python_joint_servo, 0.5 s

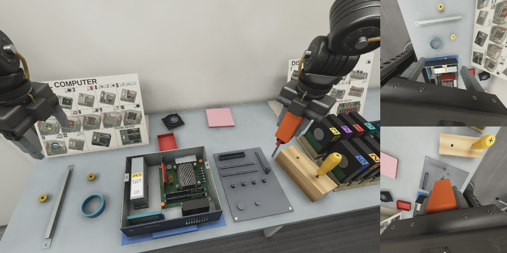R joints 126 41 -122 117 -71 20 32, 473 -302 264, 1 0 -100, -77 -64 0, 42. L joints 135 44 -122 125 -73 26 -117, 430 311 306, 0 0 -100, 97 -23 0, 87. Torso joints 779. Base. Head -3 47. Camera 130 -4 649, 68 -4 -73, -5 -100 0
right.servo_j([2.196, 0.707, -2.130, 2.042, -1.248, 0.349, 0.565])
right.gripper.move(0.042)
left.servo_j([2.350, 0.770, -2.125, 2.185, -1.281, 0.451, -2.046])
left.gripper.move(0.087)
torso.move(0.779)
base.move(0.000, 0.000, 0.000)
head.move(-0.051, 0.819)

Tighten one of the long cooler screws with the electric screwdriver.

right.servo_j([2.174, 0.472, -2.000, 2.102, -1.177, 0.386, 0.621])
right.gripper.move(0.032)
left.servo_j([2.351, 0.771, -2.125, 2.187, -1.281, 0.451, -2.045])
head.move(-0.049, 0.821)
